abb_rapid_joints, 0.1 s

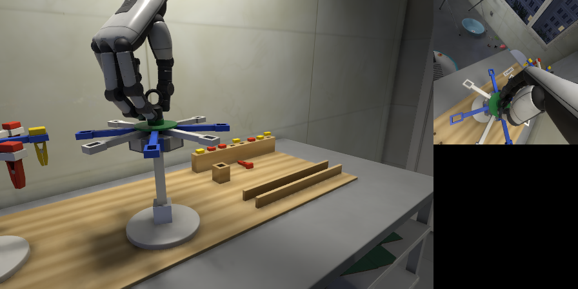R joints -29 34 64 -8 104 -133, 561 356 258, 11 -18 -98, -58 79 -21, 24, tips 21 43 177, 34 88 178, 9 89 178, -14 57 94, -31 56 84. Torso joints 461. Base. Camera 64 407 329, 91 -31 -29, -33 -94 -2
MoveAbsJ [-28.5,34.3,63.9,-8.2,104.5,-132.9], vmax, fine, tool0;
g_MoveTo 24.2;
Set_thumb [20.9,43.2,176.5];
Set_index [33.9,88.3,178.0];
Set_middle [9.3,89.0,178.0];
Set_ring [-14.2,56.8,93.9];
Set_little [-30.5,55.6,84.5];
Set_torso [461.1];
Set_base [0.0,0.0,0.0];

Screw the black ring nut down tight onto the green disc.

MoveAbsJ [-27.8,28.3,72.9,-0.7,88.9,-108.2], vmax, fine, tool0;
g_MoveTo 6.0;
Set_thumb [22.5,55.0,173.0];
Set_index [32.8,82.6,176.0];
Set_middle [8.3,82.9,175.4];
Set_ring [-14.3,56.8,89.9];
Set_little [-29.5,55.6,80.5];
Set_base [0.0,-0.1,0.0];
